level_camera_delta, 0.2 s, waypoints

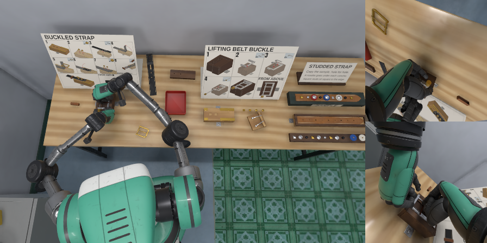R -398 1084 421, -25 97 -5, -95 -25 -19, 0, tips 21 44 80, 17 50 125, 6 43 74, -10 40 66, -22 39 60. L -410 1099 373, -59 51 62, -66 -76 0, 15, tips 15 -26 125, 15 -68 126, 6 -43 74, -10 -40 66, -22 -39 60. Base. Camera 1149, 1 96 28, 100 -1 0

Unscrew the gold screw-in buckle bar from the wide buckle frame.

R500502501500500500500t500500500i499504501m500500501r500500500l500499500 L500501501500500500501t500500500i500500500m500500500r500499499l500500500 B500500500
